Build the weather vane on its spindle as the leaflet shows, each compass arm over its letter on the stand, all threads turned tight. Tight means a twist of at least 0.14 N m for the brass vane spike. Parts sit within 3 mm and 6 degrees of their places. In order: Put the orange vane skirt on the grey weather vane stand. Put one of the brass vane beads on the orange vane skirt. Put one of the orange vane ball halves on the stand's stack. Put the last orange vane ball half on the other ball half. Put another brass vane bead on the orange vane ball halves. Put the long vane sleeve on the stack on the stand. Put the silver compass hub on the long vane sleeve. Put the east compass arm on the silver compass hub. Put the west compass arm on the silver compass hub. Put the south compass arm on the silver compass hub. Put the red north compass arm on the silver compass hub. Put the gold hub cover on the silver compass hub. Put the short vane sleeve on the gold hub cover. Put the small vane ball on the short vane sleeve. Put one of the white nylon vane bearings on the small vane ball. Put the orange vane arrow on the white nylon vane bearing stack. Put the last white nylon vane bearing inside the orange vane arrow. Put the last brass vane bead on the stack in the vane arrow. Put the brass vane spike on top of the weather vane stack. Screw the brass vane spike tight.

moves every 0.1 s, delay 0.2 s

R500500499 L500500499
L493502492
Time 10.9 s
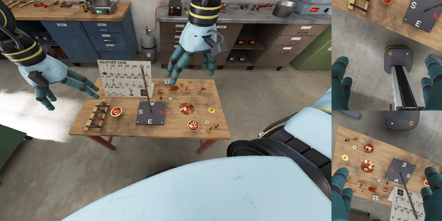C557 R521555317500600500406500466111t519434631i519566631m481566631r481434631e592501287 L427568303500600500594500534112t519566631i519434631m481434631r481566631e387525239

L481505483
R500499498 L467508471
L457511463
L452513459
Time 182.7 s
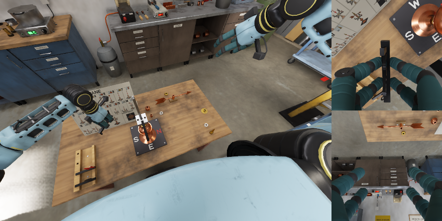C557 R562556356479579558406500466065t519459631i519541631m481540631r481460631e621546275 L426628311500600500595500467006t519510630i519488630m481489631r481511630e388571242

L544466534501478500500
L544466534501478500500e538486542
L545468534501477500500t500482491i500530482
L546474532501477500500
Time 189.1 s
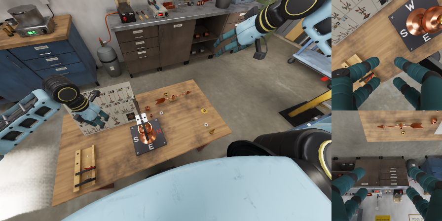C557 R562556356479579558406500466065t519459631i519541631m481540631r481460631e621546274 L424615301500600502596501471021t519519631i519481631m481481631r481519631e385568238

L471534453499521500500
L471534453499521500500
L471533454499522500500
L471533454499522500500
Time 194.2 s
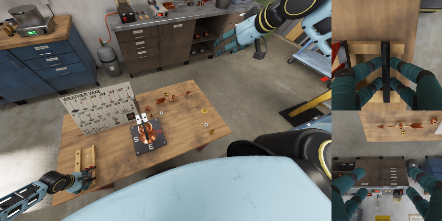C557 R561556356479579558406500466065t519459631i519541631m481540631r481460631e621546275 L389685245500600500535500406006t519509630i519488630m481489630r481511630e381568201

L500454500
L501450500500502499500
L505452507500510499500
L509459515500520499500
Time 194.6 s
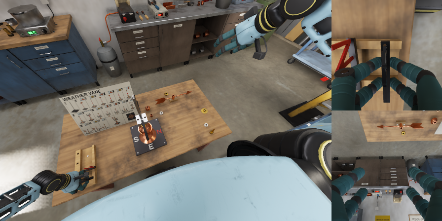C557 R562556356479579558406500466065t519459631i519541631m481540631r481460631e621546275 L389676245500600500535500406006t519509630i519488630m481489630r481511630e380561198

L513468523500529500500
L515475527499534500500
L517478529500536500500
L518480528500536500500
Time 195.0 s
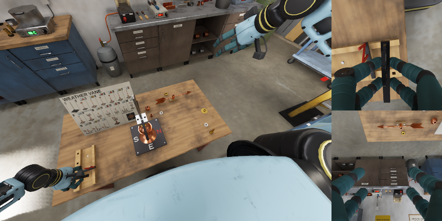C557 R561556357479579558406500466065t519459631i519541631m481540631r481460631e621546275 L391661250500600501516501401006t519509630i519488630m481489630r481511630e379554195

L519480528500536500500
L519480528500537500500
L520480528500537500500
L520480528500536500500
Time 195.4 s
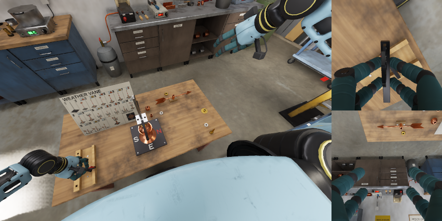C557 R561556356479579558406500466065t519459631i519541631m481540631r481460631e621546275 L397654260500600500471500404006t519509630i519488630m481489630r481511630e379557198

L521480527500536500500
L521480527500536500500
L522480526500537500500e500508525
L522479525500536500500t500482490
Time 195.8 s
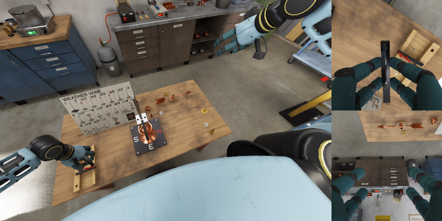C557 R562556356479579558406500466065t519459631i519541631m481540631r481460631e621546275 L404647270500600500432500427006t519509630i519488630m481489630r481511630e378561205

L522479525500536500500
L522480524500536500500
L522480524500537500500
L523480523501537500500
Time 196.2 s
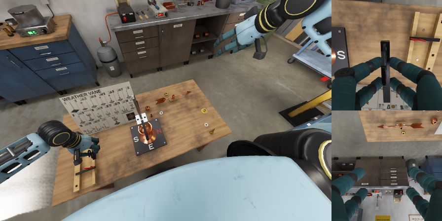C557 R562556356479579558406500466065t519459631i519541631m481540631r481460631e621546275 L412639280500600500406500465006t519509630i519488630m481489630r481511630e379564214

L523480522501536499500
L523480521500536499500
L522480521500536500500
L522480520500536500500
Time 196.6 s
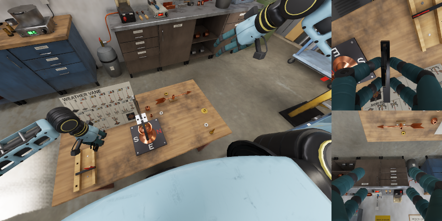C557 R562556356479579558406500466065t519459631i519541631m481540631r481460631e621546275 L420632288500600500400500510006t519509630i519488630m481489630r481511630e380567224

L522480519501536500500
L522480519501536500500
L522480518501536500500e511494529
L525482518500536500500t500482491i500530482e513493531
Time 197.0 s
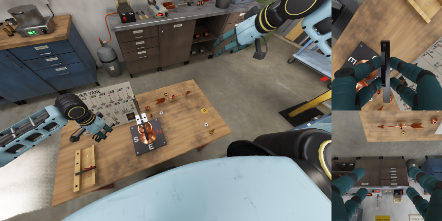C557 R562556356479579558406500466065t519459631i519541631m481540631r481460631e621546275 L428625296500600500415500552006t519509630i519488630m481489630r481510630e383567234

L534487520500534500500
L544494521501531500500
L544499518501523500500
L536502513501514500500
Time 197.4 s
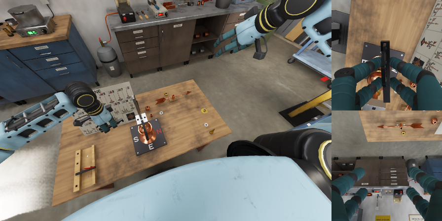C557 R562556356479579558406500466065t519459631i519541631m481540631r481460631e621546275 L438619303500600500446500584006t519509630i519488630m481489630r481511630e388565245

L521503506501507499500
L509501501
hold
hold
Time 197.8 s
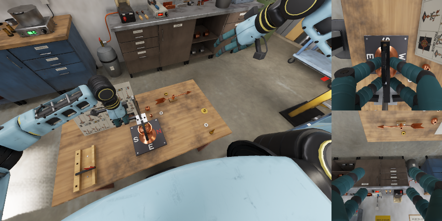C557 R561556356479579558406500466065t519459631i519541631m481540631r481460631e621546274 L451619309500600500466500594006t519509630i519488630m481489630r481511630e396567255

hold
L500500499
hold
L499500498
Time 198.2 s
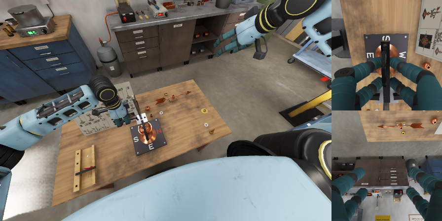C557 R562556356479579558406500466065t519459631i519541631m481540631r481460631e621546275 L452619309500600500467500594006t519509630i519488630m481489630r481511630e396567256

hold
L499500498
hold
hold
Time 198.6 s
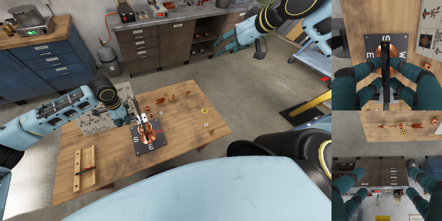C557 R562556356479579558406500466065t519459631i519541631m481540631r481460631e621546274 L451619309501600501466500594006t519509630i519488630m481489630r481511630e396567255

L500500499t500483492m500529482r500472483
L501502499499500501500
L501503499
L501504499
L500505499
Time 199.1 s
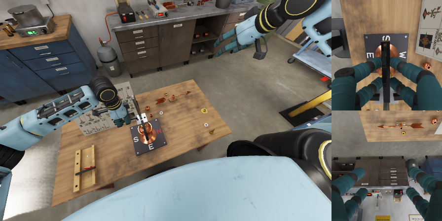C557 R562556356479579558406500466065t519459631i519541631m481540631r481460631e621546274 L452620309500600500466500594006t519510630i519488630m481489630r481511630e396567256

L500506499
L499506499
L499505498
L499505498
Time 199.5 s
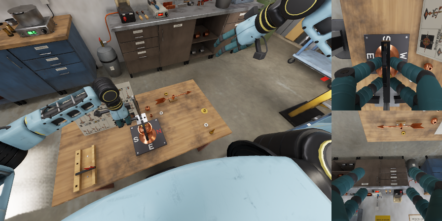C557 R562556356479579558406500466065t519459631i519541631m481540631r481460631e621546274 L452622309500600499466500594006t519510630i519488630m481489630r481511630e397568256

L500506498
L500506499
L500505499
L499504499t500491497i500516493m500516493r500485493
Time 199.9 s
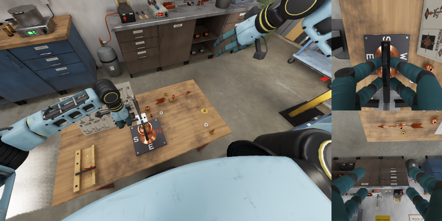C557 R562556356479579558406500466065t519459631i519541631m481540631r481460631e621546274 L452624309500600499466500594006t519510630i519488630m481489630r481511630e397569256

Lt499500500i500499500m500500499r500500499
Lt500502500i500498500m500498500r500502500
Lt500504500i500496500m500496500r500504500
Lt500506499i500495499m500495500r500505500
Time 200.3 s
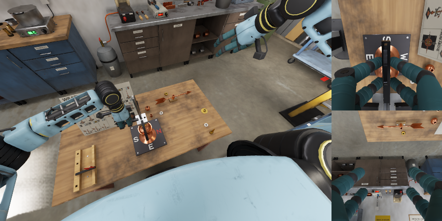C557 R562556356479579558406500466065t519459631i519541631m481540631r481460631e621546274 L452626309500600499466500594007t519511631i519487631m481488631r481511630e397570256

Lt500507500i500495500m500494500r500506500
Lt500504500i500498500m500497500r500504500
Li500499501r500502501
hold
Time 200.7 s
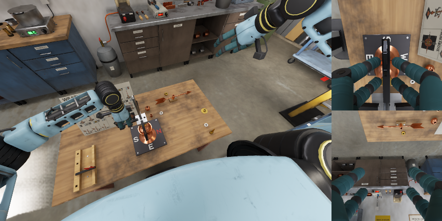C557 R562556356479579558406500466065t519459631i519541631m481540631r481460631e621546274 L452626309500600499466500594018t518516630i519482630m481483631r481516630e397570256

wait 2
L500485499
L500469499
L499456498
L497452497500497500500
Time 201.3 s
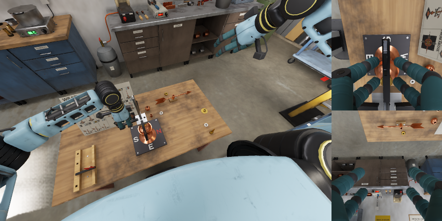C557 R562556356479579558406500466065t519459631i519541631m481540631r481460631e621546274 L452625309500600499466500594021t519518631i519481631m481482631r481518631e397569256

L491459494500489500500
L484469491500479500500
L478482488500471500500
L474489487500466500500e484494482
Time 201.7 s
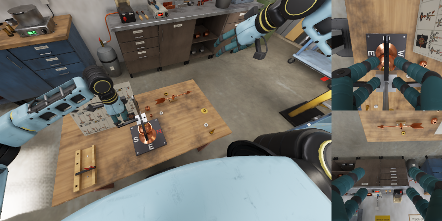C557 R562556356479579558406500466065t519459631i519541631m481540631r481460631e621546274 L451609309500600500462500593021t519518631i519481631m481482631r481518631e395563256

L473493486499465500500
L472493486499465500500
L472494485499465500500
L472495484500465500500
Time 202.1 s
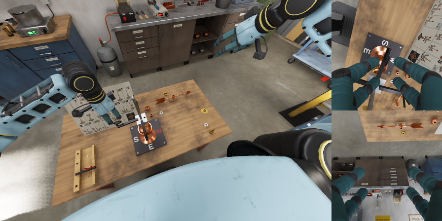C557 R562556356479579558406500466065t519459631i519541631m481540631r481460631e621546275 L443604305500600501430499571021t519518631i519481631m481482631r481518631e390561250

L472496484500465500500
L471498483500465500500
L471501483499465500500
L471505482499466500500
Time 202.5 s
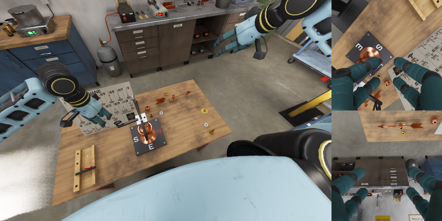C557 R562556356479579558406500466065t519459631i519541631m481540631r481460631e621546274 L433602299500600500406500535021t519518631i519481631m481482631r481518631e384560241

L471510481499466500500
L471514481500465500500
L471519480500465500500
L472523479500465500500
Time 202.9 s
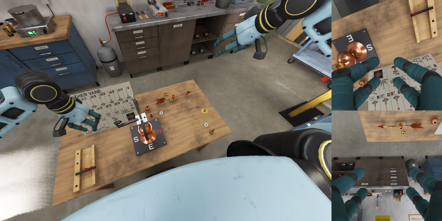C557 R562556356479579558406500466065t519459631i519541631m481540631r481460631e621546275 L423603294500600500400500492021t519518631i519481631m481482631r481518631e380560231

L472528479500465500500
L472532478500465500500
L472537478500466500500
L473541477500466501500
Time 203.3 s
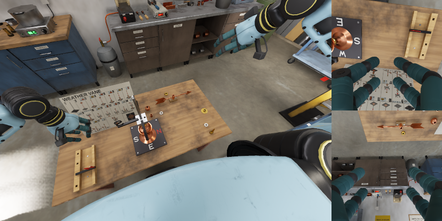C557 R562556356479579558406500466065t519459631i519541631m481540631r481460631e621546275 L412611287501600500413501450021t519518631i519481631m481482631r481518631e378559218

L474546477500465501500
L474549477500465500500
L475552476500465500500
L475553476500466500500
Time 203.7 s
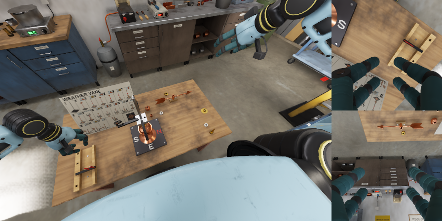C557 R562556356479579558406500466065t519459631i519541631m481540631r481460631e621546275 L403626279500600500443500418021t519518631i519481631m481482631r481518631e378558208

L476553476500466501500
L476553476500465501500
L477553476501465501500
L479552476501466500500
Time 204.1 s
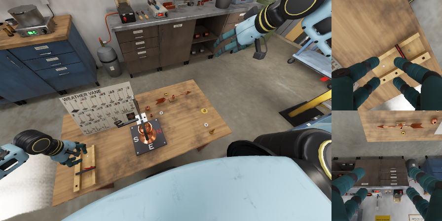C557 R562556356479579558406500466065t519459631i519541631m481540631r481460631e621546275 L394645271501600500483500402021t519518631i519481631m481482631r481518631e378559203

L483544480501472500500e501508503
L487534484500478500500
L492519491500487501500
hold
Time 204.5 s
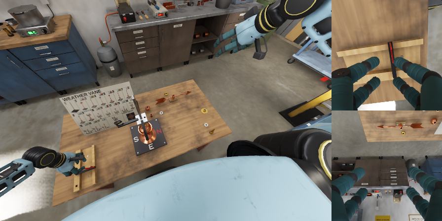C557 R562556356479579558406500466065t519459631i519541631m481540631r481460631e621546275 L386664263501600500524500403021t519518631i519481631m481482631r481518631e379563203

hold
hold
hold
hold
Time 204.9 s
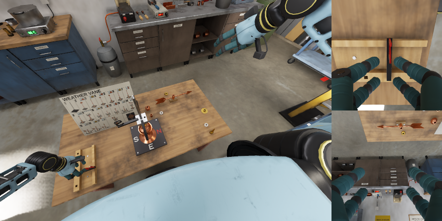C557 R562555356479579558406500466065t519459631i519541631m481540631r481460631e621546275 L384669261500600500535500406021t519518631i519481631m481482631r481518631e379564203

L500499500
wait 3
L499514498
L498528495
L498536494
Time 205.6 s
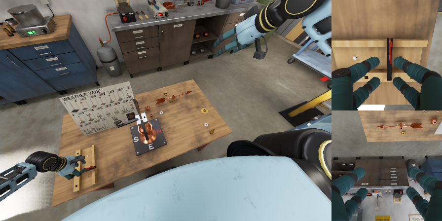C557 R562555356479579558406500466065t519459631i519541631m481540631r481460631e621546275 L384669261500600500535500406021t519518631i519481631m481482631r481518631e379563203

L498534494
L499527496501499500500
L500520497
L500511498
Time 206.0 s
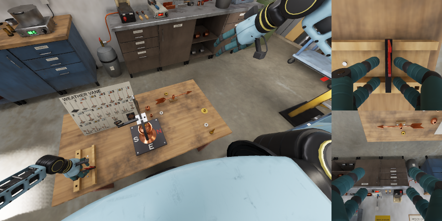C557 R562555356479579558406500466065t519459631i519541631m481540631r481460631e621546275 L383681260500600500535499406021t519518631i519481631m481482631r481518631e380569207

hold
hold
Lt500496501i500505500m500504501r500494500
hold
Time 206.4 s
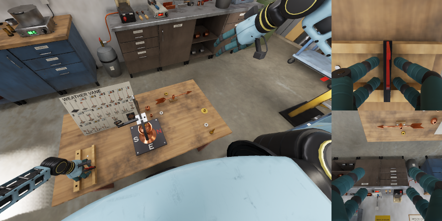C557 R562555356479579558406500466065t519459631i519541631m481540631r481460631e621546275 L383685259500600500536500407021t519518631i519481631m481482631r481518631e381573208

Lt500495500i500506500m500504500
Lt500494500i500506500m500505500r500494500
Lt500494500i500506500m500506500r500494500
Lt500499500i500501500r500499500
